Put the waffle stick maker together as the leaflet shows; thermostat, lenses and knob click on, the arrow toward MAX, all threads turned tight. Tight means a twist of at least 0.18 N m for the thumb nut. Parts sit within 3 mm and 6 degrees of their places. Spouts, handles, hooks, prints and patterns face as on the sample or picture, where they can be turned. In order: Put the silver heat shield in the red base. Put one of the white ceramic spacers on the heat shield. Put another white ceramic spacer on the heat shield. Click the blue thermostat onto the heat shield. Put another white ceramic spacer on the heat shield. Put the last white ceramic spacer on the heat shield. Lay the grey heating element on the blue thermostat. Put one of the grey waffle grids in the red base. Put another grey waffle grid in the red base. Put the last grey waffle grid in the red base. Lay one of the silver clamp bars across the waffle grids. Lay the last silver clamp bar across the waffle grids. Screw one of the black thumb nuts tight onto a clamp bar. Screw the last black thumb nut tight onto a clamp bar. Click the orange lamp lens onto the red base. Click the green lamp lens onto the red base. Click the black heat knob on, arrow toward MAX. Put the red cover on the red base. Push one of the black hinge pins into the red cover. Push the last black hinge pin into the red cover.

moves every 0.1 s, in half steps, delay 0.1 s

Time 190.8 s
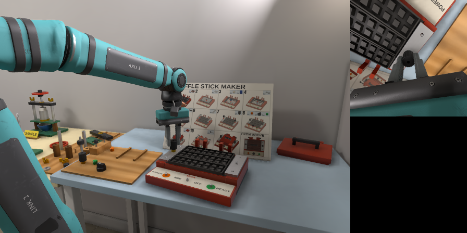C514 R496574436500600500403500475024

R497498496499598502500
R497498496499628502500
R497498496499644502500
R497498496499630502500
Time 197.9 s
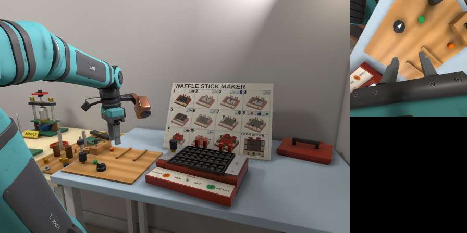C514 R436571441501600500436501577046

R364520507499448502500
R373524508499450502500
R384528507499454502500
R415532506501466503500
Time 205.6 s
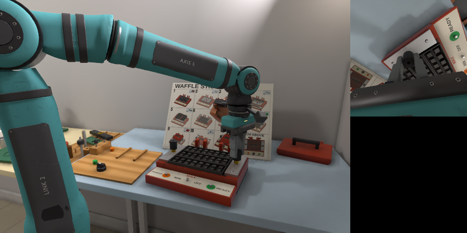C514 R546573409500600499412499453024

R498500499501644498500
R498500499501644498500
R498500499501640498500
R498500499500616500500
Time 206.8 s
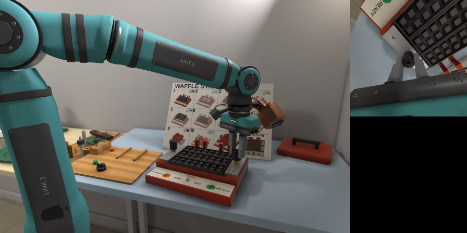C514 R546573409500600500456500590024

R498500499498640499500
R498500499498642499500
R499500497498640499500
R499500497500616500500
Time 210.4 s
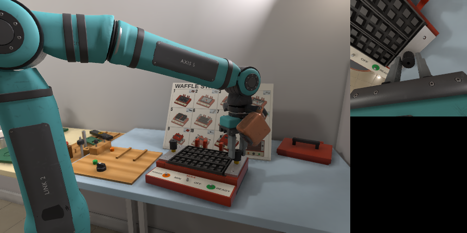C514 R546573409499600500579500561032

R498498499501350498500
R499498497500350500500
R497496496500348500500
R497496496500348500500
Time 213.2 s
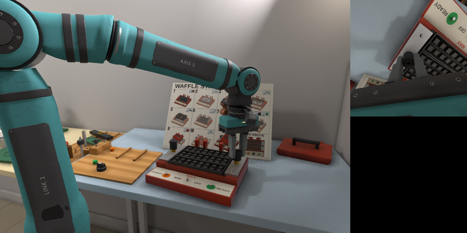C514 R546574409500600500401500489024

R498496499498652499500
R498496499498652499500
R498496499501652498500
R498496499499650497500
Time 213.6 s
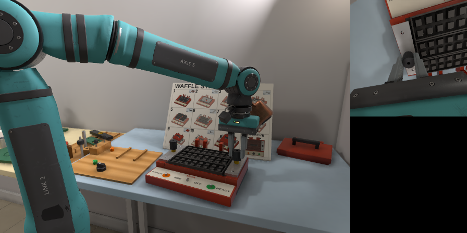C514 R546574409499600500425500567024

R498496499498650499500
R498496499498650499500
R498496499500652500500
R499496497498652499500
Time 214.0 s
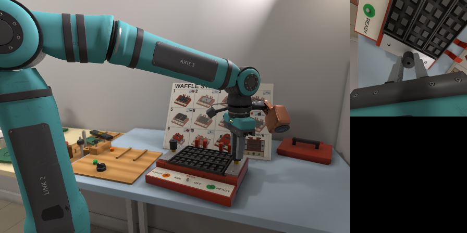C514 R546574409500600500499500600024

R499496497498652499500
R499496497498652499500
R499496497498652499500
R499496497498652499500
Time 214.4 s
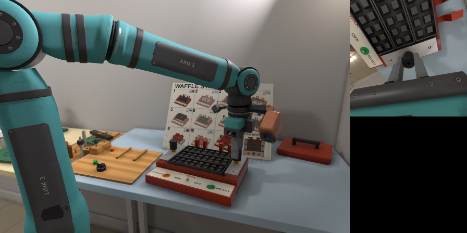C514 R546574409500600500574500568024

R499496497498650499500
R499496497498650499500
R499496497500650500500
R499496497500652500500
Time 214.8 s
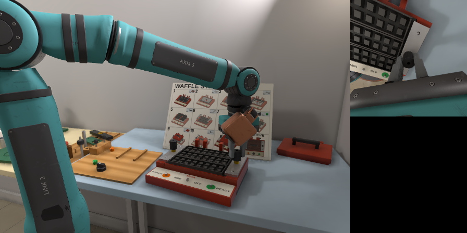C514 R546574409500600500600500491024

R499496497500652500500
R499496497500644500500
R499496497500604500500
R498496499500560500500
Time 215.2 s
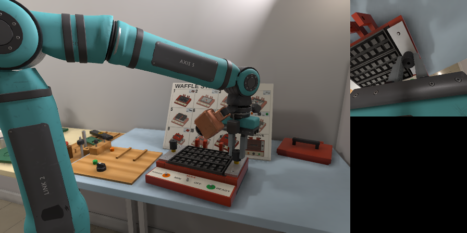C514 R546574409500600500564500423024

hold
hold
hold
hold
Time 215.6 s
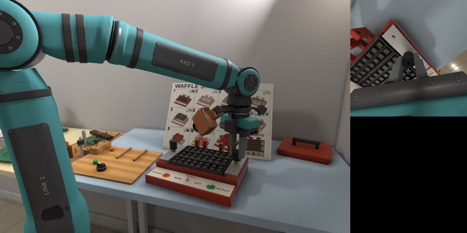C514 R546574409500600500556500417024

R497496496500452500509
R499496497500406500500
R499496497500368500500
R498496499500354500500
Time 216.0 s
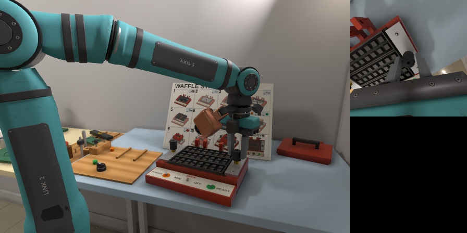C514 R546573409500600500583500444033

R498498499500350500500
R496498498498348499500
R496498498498348499500
R496498498500348500500
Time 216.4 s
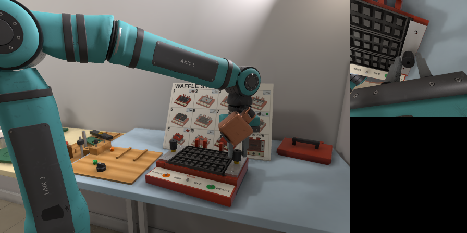C514 R546573409500600500597500523033

R498498499500350500500
R498498499500350500500
R498498499501350498500
R498496499501348498500
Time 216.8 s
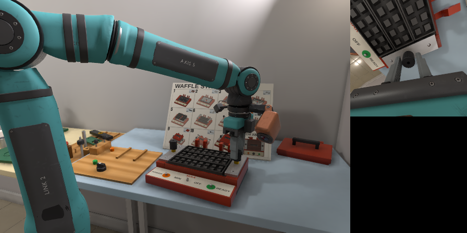C514 R546574409500600499548501588033

R498496499503348499500
R498496499500348500500
R496498498500350500500
R496498498500350500500
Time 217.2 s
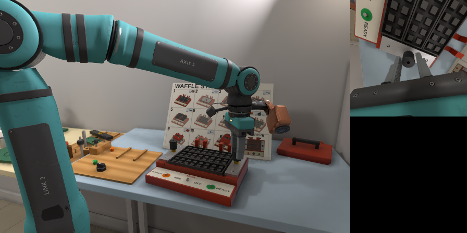C514 R546573409500600499467501594033

R497498496502350501500
R499498497502348501500
R499498497502348501500
R498498499500348500500
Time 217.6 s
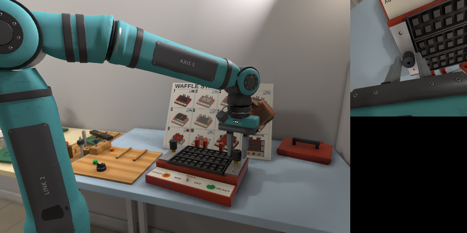C514 R546573409500600500408500539033

R498498499500350500500
R498498499500350500500
R498498499502350501500
R498498499502348501500
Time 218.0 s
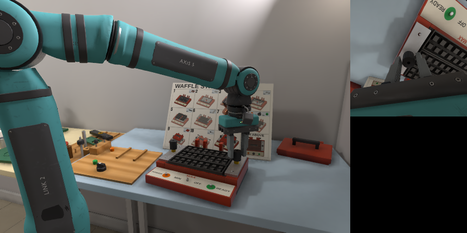C514 R546574409500600499409500458033

R498496499502348501500
R498496499500348500500
R499496497500348500500
R497498496500364500488
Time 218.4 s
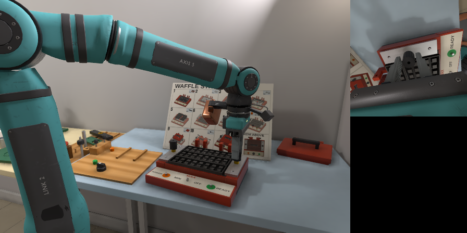C514 R546573409500600500471500404033

R497498496499442502500
R496498498499532502500
R496498498499606502500
R496498498500638500500
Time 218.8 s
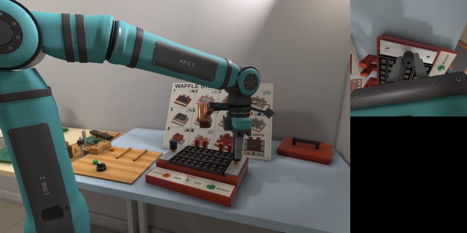C514 R546573409500600500479500402024

R498498499500650500500
R498498499500652500500
R498498499500652500500
R498498499500652500500
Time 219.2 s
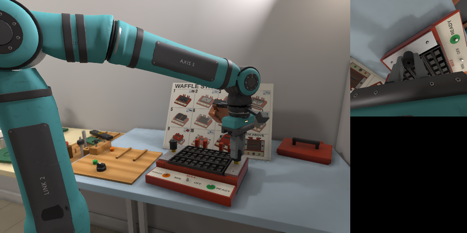C514 R546573409500600500414500450024

R498498499500650500500
R498498499500650500500
R498498499500650500500
R498498499500652500500
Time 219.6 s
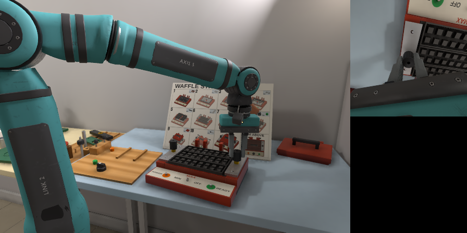C514 R546573409500600500405500530024

R498498499500652500500
R498498499500652500500
R498498499500652500500
R498498499500650500500
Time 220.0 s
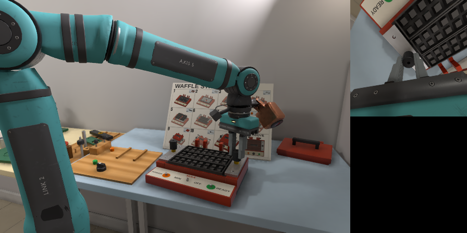C514 R546573409500600500458500591024

R498498499500650500500
R498498499500650500500
R499498497500652500500
R499498497500652500500
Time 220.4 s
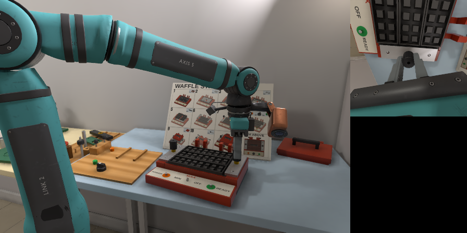C514 R546573409500600500539500592024

R499498497500652500500
R499498497500652500500
R499498497500650500500
R499498497500650500500
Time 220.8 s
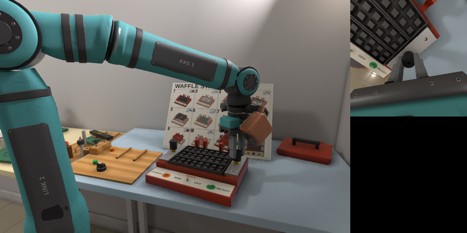C514 R546573409500600500595500532024

R499498497500650500500
R499496497500652500500
R499496497500652500500
R499496497500644500500
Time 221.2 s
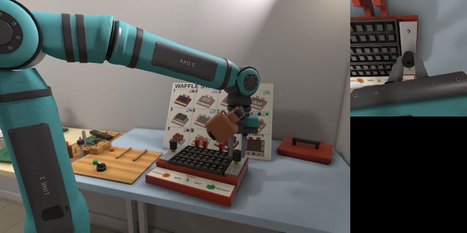C514 R546574409500600500587500451024

R499496497500604500500
R496496498500560500500
hold
hold
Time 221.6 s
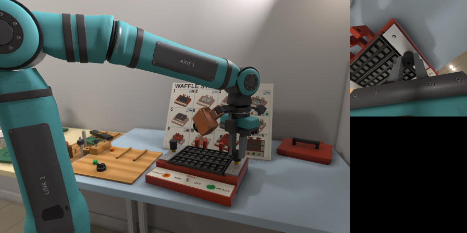C514 R546574409500600500557500418024

hold
hold
R497496496500452500509
R499496497500406500500
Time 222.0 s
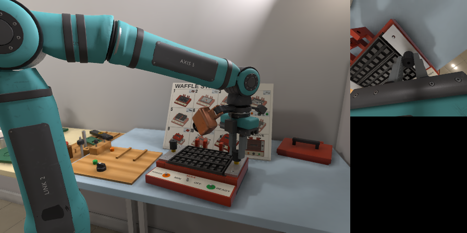C514 R546573409500600500559500419033

R498498499500366500500
R498498499500354500500
R498498499500350500500
R498498499500350500500
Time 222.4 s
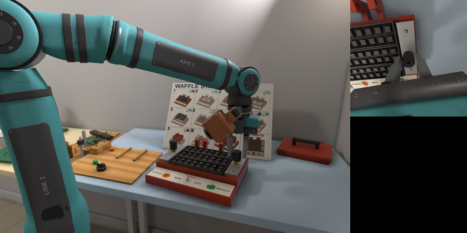C514 R546573409500600500598500482033

R498498499500348500500
R498498499500348500500
R498498499501348498500
R498498499501348498500
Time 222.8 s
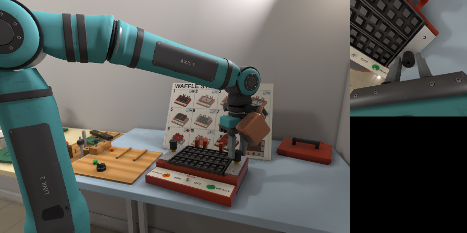C514 R546573409500600500579501561033

R496498498501350498500
R496496498500350500500
R496496498500350500500
R499496497500348500500
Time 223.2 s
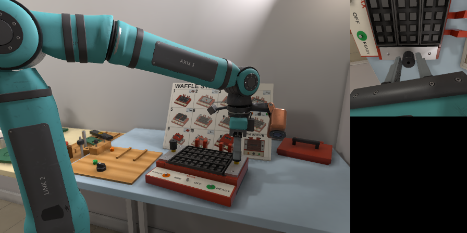C514 R546573409500600500508500600033

R499498497500348500500
R499498497502348501500
R498498499502350501500
R498498499502350501500
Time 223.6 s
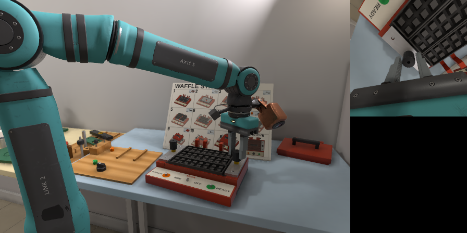C514 R546573409500600499431500573033

R498498499503350499500
R496498498501348498500
R496498498500348500500
R496498498500348500500
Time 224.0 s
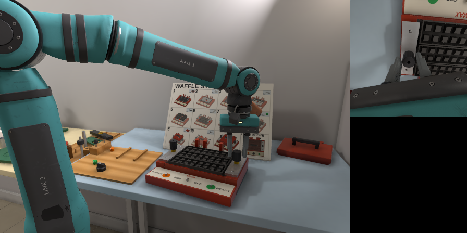C514 R546573409500600500400500498033

R498498499499348502500
R499498497502350501500
R499496497500350500500
R499496497500350500500
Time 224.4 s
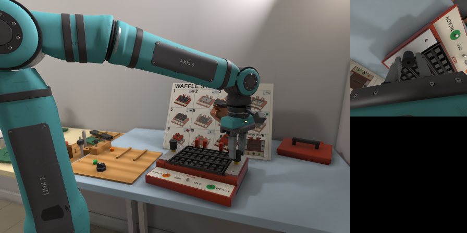C514 R546574409500600500435500424033

R498496499499348502500
R498498499499364502485
R498498499499442502500
R498498499500532500500
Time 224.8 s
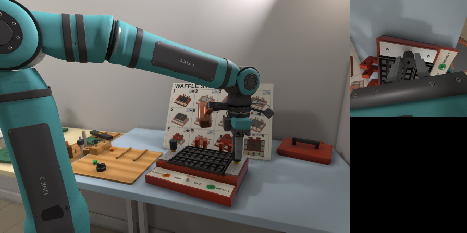C514 R546573409500600500502500400025

R498498499500604500500
R498498499500638500500
R498498499500648500492
R498498499500652500500
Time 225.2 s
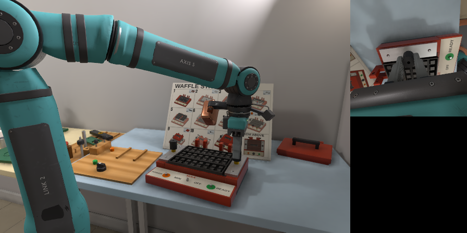C514 R546573409500600500442499418024

R498498499500652500500
R498498499498652499500
R498498499498650499504
R498498499498650499500
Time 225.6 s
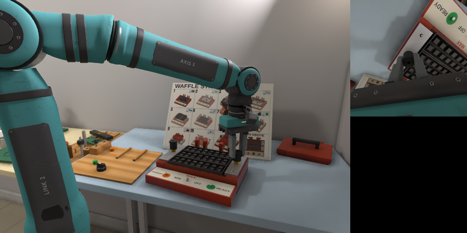C514 R546573409499600500401499489024

R498498499498650499500
R498498499498652499500
R498498499498652499500
R498498499498652499500
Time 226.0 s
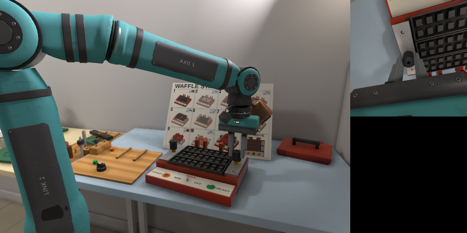C514 R546573409500600500425500566024

R498498499498650499500
R498498499498650499500
R498498499500650500500
R498498499500652500500
